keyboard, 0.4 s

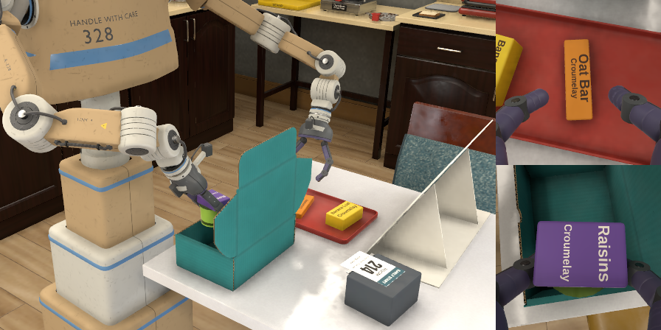R -70 658 1194, 40 83 39, 69 0 -72, 49, tips 0 -33 146, 0 33 146. L 171 720 1513, -21 85 -49, -92 0 40, 53, tips 0 35 146, 0 -34 146. Base. Camera 816, 1 42 91, 100 -2 0

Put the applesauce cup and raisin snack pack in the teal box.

R> d5 f30 w5 x15 L> a4 f26 s9
